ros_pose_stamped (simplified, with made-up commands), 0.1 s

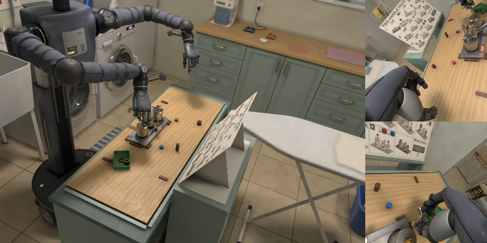R 565 -20 1002, 0 0 -100, 75 -66 0, 25, tips 15 27 124, 23 65 125, 7 69 125, -10 43 56, -22 42 51. L 482 436 1074, 0 0 -100, -84 55 0, 27, tips 15 -17 125, 15 -76 126, 6 -43 74, -10 -40 66, -22 -39 59. Base. Camera 1205 -856 1774, -39 72 -58, 83 55 12
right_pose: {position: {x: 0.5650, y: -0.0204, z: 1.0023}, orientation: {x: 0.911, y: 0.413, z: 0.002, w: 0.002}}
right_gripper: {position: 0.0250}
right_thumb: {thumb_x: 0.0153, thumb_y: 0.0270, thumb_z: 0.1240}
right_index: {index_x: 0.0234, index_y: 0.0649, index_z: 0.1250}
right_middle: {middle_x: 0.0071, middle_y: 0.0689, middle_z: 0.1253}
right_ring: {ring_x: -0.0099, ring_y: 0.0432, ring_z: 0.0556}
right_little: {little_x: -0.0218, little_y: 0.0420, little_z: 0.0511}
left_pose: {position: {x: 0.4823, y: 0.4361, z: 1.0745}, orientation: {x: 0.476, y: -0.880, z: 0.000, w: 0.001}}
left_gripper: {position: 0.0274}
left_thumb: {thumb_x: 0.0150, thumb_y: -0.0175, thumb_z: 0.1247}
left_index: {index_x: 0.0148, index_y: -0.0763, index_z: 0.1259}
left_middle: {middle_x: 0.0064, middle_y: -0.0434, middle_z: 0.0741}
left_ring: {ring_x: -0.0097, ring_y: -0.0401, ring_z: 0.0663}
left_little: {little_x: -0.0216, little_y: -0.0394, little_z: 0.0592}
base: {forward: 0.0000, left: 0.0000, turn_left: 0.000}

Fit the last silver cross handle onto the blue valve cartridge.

right_pose: {position: {x: 0.5416, y: 0.0006, z: 1.0062}, orientation: {x: 0.896, y: 0.445, z: 0.002, w: 0.002}}
right_gripper: {position: 0.0101}
right_thumb: {thumb_x: 0.0157, thumb_y: 0.0375, thumb_z: 0.1217}
right_index: {index_x: 0.0237, index_y: 0.0619, index_z: 0.1242}
right_middle: {middle_x: 0.0062, middle_y: 0.0628, middle_z: 0.1233}
right_ring: {ring_x: -0.0100, ring_y: 0.0435, ring_z: 0.0554}
right_little: {little_x: -0.0213, little_y: 0.0415, little_z: 0.0518}
left_pose: {position: {x: 0.4822, y: 0.4359, z: 1.0746}, orientation: {x: 0.476, y: -0.880, z: 0.000, w: 0.001}}
left_gripper: {position: 0.0271}
left_thumb: {thumb_x: 0.0149, thumb_y: -0.0176, thumb_z: 0.1247}
left_index: {index_x: 0.0147, index_y: -0.0759, index_z: 0.1259}
left_middle: {middle_x: 0.0063, middle_y: -0.0434, middle_z: 0.0734}
left_ring: {ring_x: -0.0097, ring_y: -0.0401, ring_z: 0.0665}
left_little: {little_x: -0.0206, little_y: -0.0389, little_z: 0.0600}
base: {forward: 0.0002, left: 0.0000, turn_left: 0.000}
